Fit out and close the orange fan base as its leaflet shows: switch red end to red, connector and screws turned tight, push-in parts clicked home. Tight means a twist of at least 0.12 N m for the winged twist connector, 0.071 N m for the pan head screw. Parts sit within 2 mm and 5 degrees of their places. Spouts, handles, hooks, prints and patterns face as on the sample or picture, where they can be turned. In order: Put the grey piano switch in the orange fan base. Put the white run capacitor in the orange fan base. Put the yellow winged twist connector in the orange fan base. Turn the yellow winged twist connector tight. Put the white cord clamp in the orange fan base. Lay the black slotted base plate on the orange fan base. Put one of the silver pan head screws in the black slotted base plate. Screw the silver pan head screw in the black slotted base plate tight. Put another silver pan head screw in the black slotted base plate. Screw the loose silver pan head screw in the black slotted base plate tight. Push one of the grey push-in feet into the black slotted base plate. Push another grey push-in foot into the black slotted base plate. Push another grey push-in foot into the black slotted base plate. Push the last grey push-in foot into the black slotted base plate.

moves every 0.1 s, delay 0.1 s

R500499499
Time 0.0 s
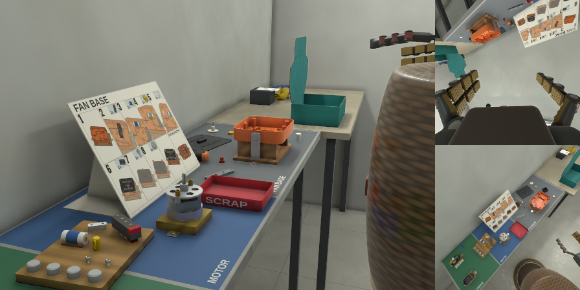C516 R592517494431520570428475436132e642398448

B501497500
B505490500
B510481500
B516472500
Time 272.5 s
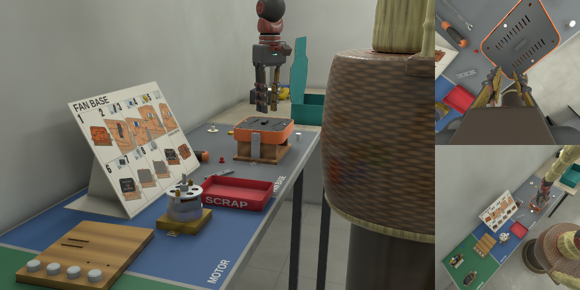C516 R534561569501600500586499551031e558395534

R463499455
R462499456
R462499456
R462499456
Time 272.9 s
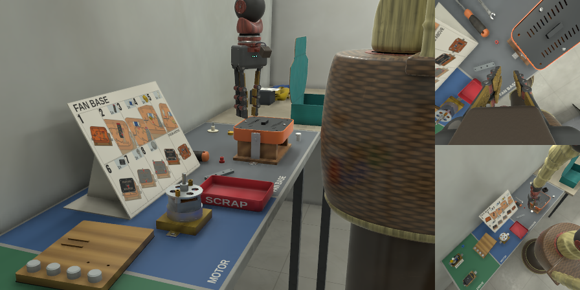C516 R518561551501600501586499551031e547395523

R462499456
R463499456
R464499456
R465499455
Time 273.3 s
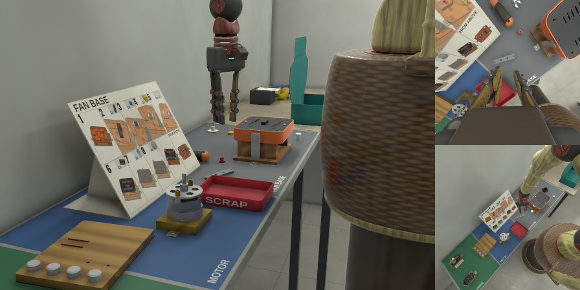C516 R503561532501600501586498551031e538396510

R465499455
R465499455
R465499455
R466499454498500501500
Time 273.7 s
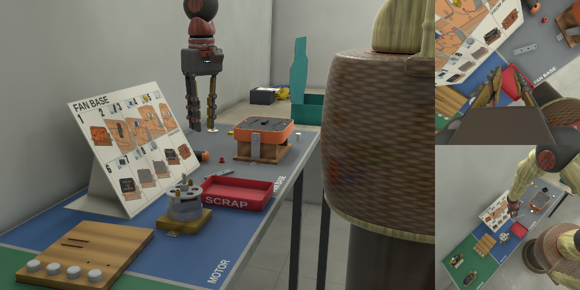C516 R488561513501600501586498551031e531397498

R467499454
R467498454
R468498454
R469499453
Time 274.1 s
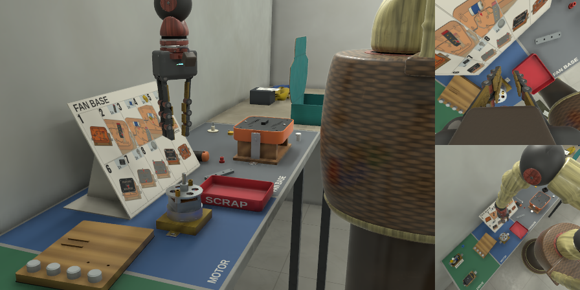C516 R474561493501600500586499551031e525400486

R469499452
R469498452
R470498452
R471498452
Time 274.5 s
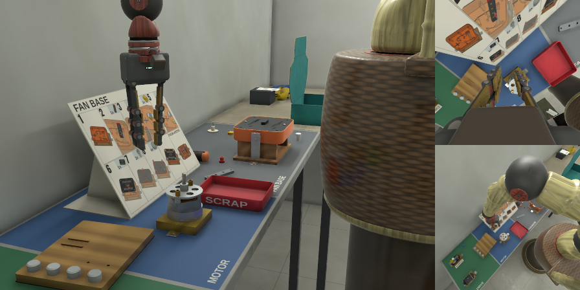C516 R461561473501600501586499551031e519405474

R472498452
R472498452
R471498452
R471498452
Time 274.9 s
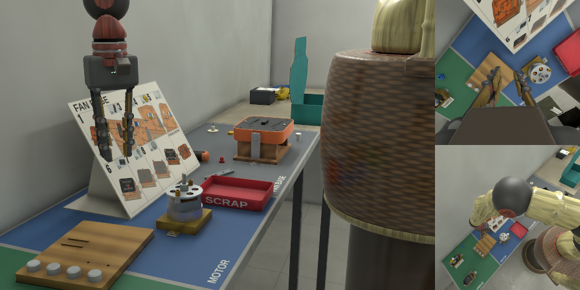C516 R449561452501600501586499551031e514411463

R472499452
R473502452
R474506453
R476514458
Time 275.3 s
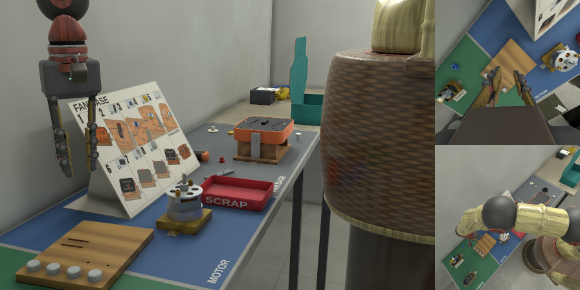C516 R437562431501600501586499551031e509421451

R480522465
R485531473
R488536479
R492536484
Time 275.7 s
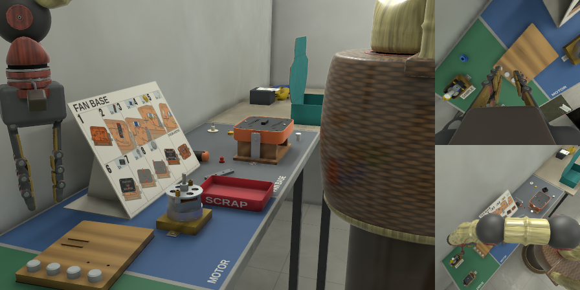C516 R428573417501600501586498551031e504438444

R494533488
R496523493
R499514497
R500504499
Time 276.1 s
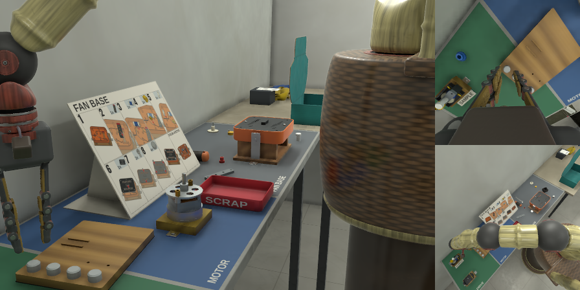C516 R425586412501600500586499551031e501449441

hold
hold
hold
hold
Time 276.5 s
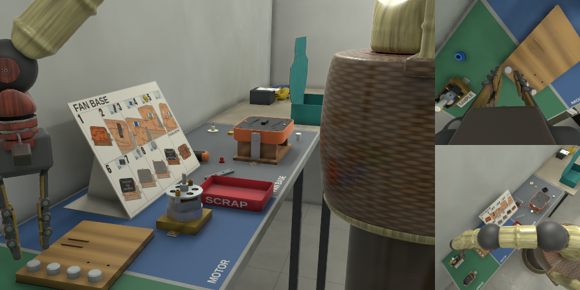C516 R425587411501600500586500551031e501450441

R502499502
R502498503
hold
hold
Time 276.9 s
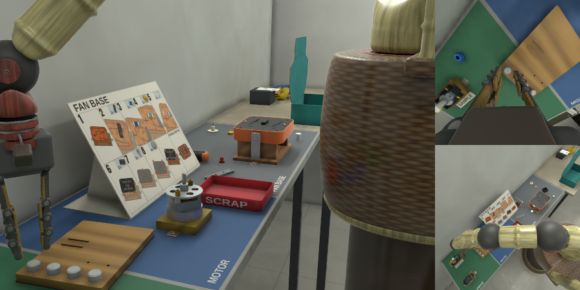C516 R425587412501600500586500551031e501450441

hold
R502503500
R502508500
R502512500
R501512500
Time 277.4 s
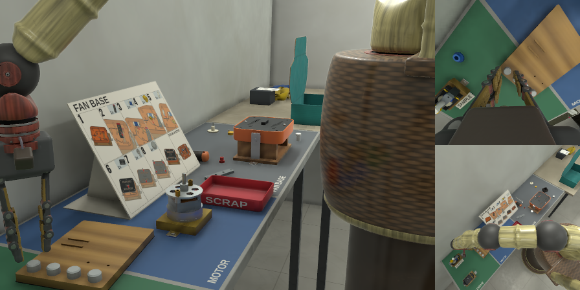C516 R425590412501600500586499551031e501453441

R501511500
R502508500
R501503500
hold
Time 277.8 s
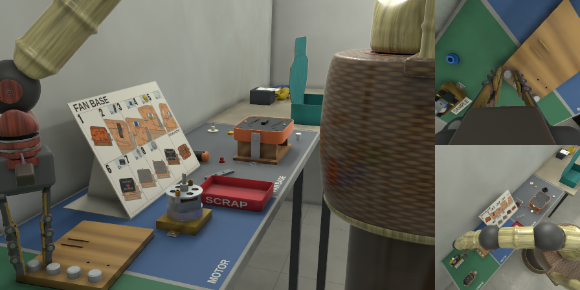C516 R425595412501600500586499551031e500456441

hold
hold
hold
R502498501500500501485
hold
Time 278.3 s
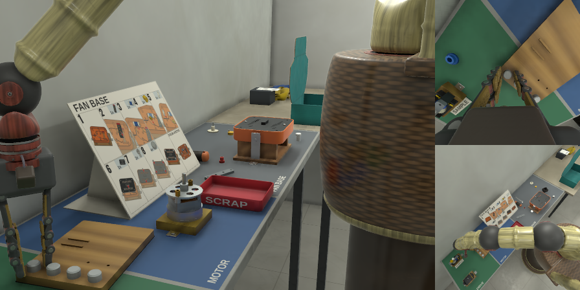C516 R425595412500600500586500551031e500456441

hold
R502498500
hold
hold
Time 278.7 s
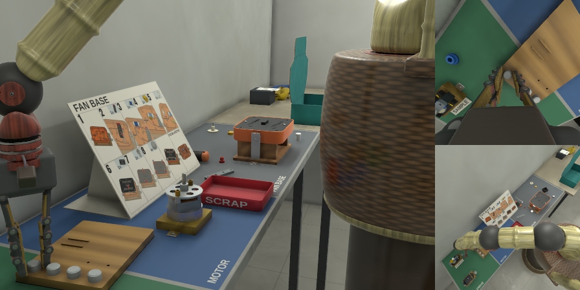C516 R425595412500600500586500551021e500456441

R502498501500500500492
hold
R502497501
R502492500499500500504
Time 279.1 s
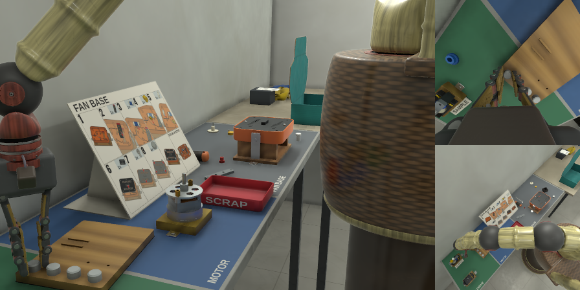C516 R425595412500600500586500551020e500456441

R502486500
R503476503500500500500
R505466506
R508456511
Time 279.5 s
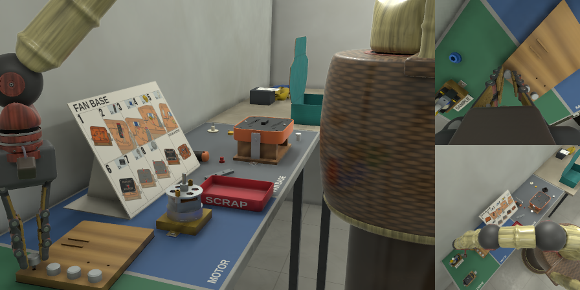C516 R426589412500600499586500551020e502448442

R511450516
R515450523
R519455529
R524466537
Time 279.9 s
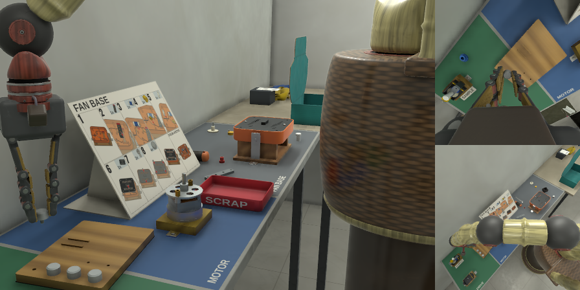C516 R430570420499600499586501551020e507427448

R528477543
R530488547
R531494548
R532498548
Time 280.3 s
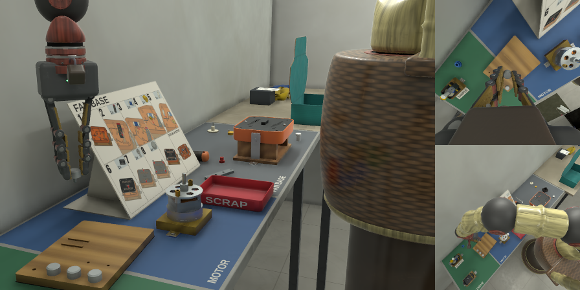C516 R441562438500600499586501551020e513414459

R532498548
R531498548
R531499549
R532499549
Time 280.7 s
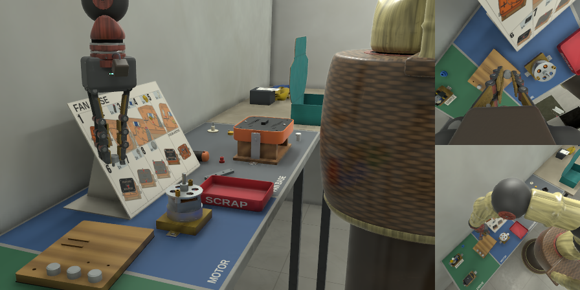C516 R454562459500600499586501551020e518407470

R532499548
R532498548
R531499548
R531499548
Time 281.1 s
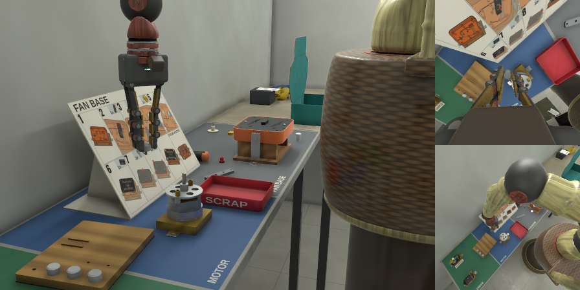C516 R466562480500600499586501551020e523402482

R531499548
R531498548
R532498549
R531499549
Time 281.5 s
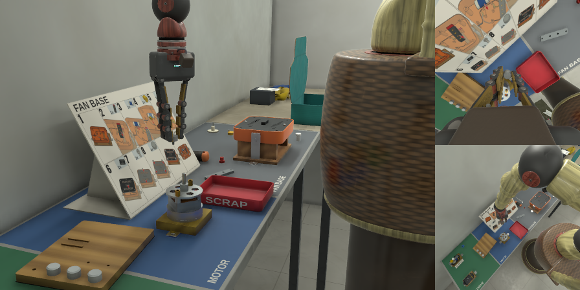C516 R479562500500600498586501551020e529399494

R532499548
R530499549502499500500
R530499549
R530499550
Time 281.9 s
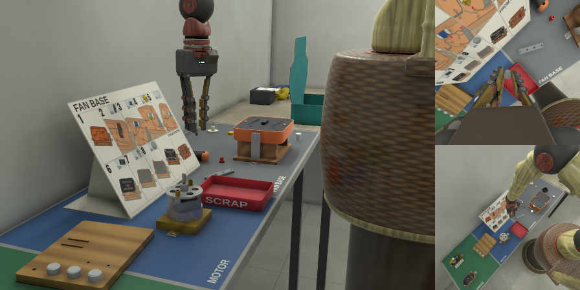C516 R491562520500600499586501552020e535398507

R529498550
R529498551
R528499551
R527499551
